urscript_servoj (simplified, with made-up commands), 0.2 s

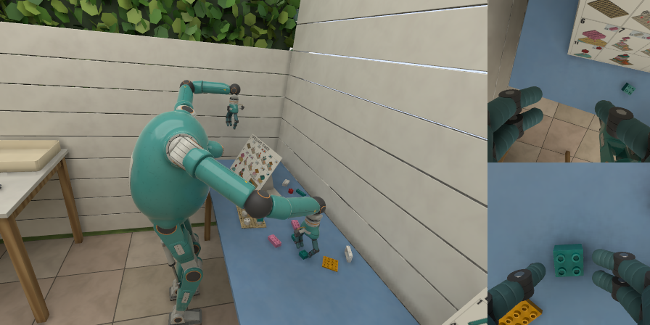R joints 59 60 -61 71 81 -75 -85, 515 -389 41, 1 1 -100, -28 96 0, 44, tips 0 -31 145, 12 30 146, -12 30 147. L joints 80 110 -65 108 -70 92 -53, 341 469 331, -1 0 -100, 30 -95 0, 50, tips 0 34 145, 12 -33 146, -12 -33 146. Torso joints 485. Base. Camera -19 -1117 827, 26 87 -42, 97 -24 9
right: servoj([1.0284, 1.0556, -1.0721, 1.2383, 1.4091, -1.3025, -1.4771])
right: rq_move(165)
right: set_thumb([0.000, -0.031, 0.145])
right: set_index([0.012, 0.030, 0.146])
right: set_middle([-0.012, 0.030, 0.147])
left: servoj([1.3914, 1.9123, -1.1304, 1.8923, -1.2290, 1.6064, -0.9232])
left: rq_move(154)
left: set_thumb([0.000, 0.034, 0.145])
left: set_index([0.012, -0.033, 0.146])
left: set_middle([-0.012, -0.033, 0.146])
set_torso([0.485])
set_base([0.000, 0.000, 0.0000])

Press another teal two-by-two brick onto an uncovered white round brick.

right: servoj([1.0104, 1.0325, -1.0774, 1.2111, 1.3952, -1.2752, -1.4866])
right: rq_move(179)
right: set_thumb([0.000, -0.028, 0.145])
right: set_index([0.012, 0.026, 0.146])
right: set_middle([-0.012, 0.026, 0.147])
left: servoj([1.3915, 1.9132, -1.1303, 1.8927, -1.2287, 1.6063, -0.9235])
set_base([0.000, 0.000, 0.0001])
